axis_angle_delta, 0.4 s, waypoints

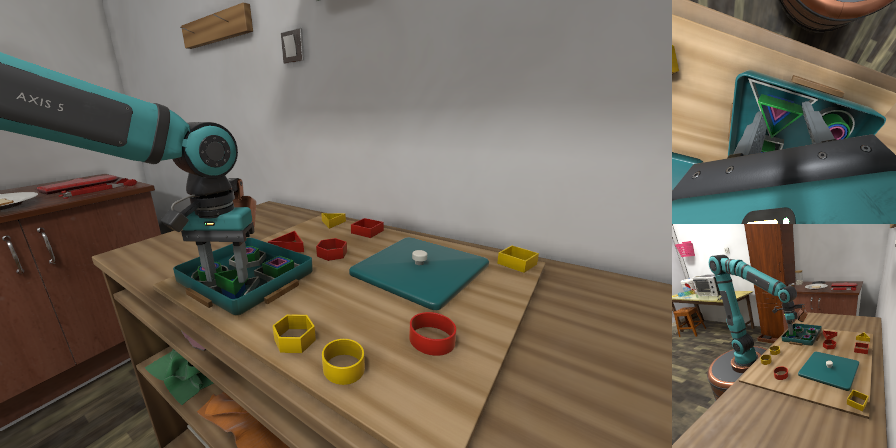R 527 -16 60, 0 0 -100, -60 80 0, 50. Base. Camera 304 -543 340, 65 68 -34, 71 -70 -5

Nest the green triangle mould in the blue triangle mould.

position: 0.1 0.0 -1.8; gripper: 4.6
base: 0.0 0.0 0.0
